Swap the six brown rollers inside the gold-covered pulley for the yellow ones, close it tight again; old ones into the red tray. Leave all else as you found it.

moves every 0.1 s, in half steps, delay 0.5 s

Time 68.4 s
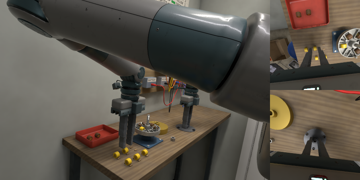C510 R576584485500600500565500576024e657498501 L498580408500600500565500576027e458480340

L501498498500500500486
hold
hold
L500498497500500500497
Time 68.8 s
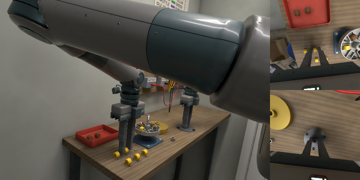C510 R576584485500600500565500576024e657498501 L498582408500600500565500576027e458481340

hold
hold
hold
hold
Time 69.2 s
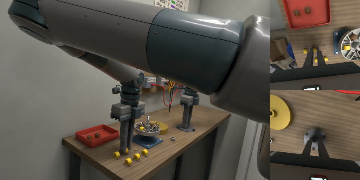C510 R576584485500600500565500576024e657498501 L498582408500600500565500576015e458481340

L501480498
L501456498e507470498
L506422502502508501500
L510396506500516500500
L520378517500530500500
L532378528500540500500
L554402547500548500500e536452547
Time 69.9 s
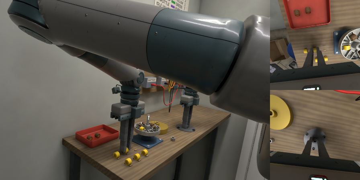C510 R575584485500600500565500576024e657498501 L498580408500600500565500576015e458480340

L578432566500552500500
L593462581500552500500
L598486585500550500500
L586512575500538500500
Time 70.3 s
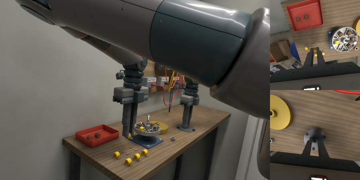C510 R575584485500600500565500576024e657498501 L500566409500600500572500570015e460473339

L566532558500526500500
L541546533e523526552
L519548514e511526530
L507534504503502500500
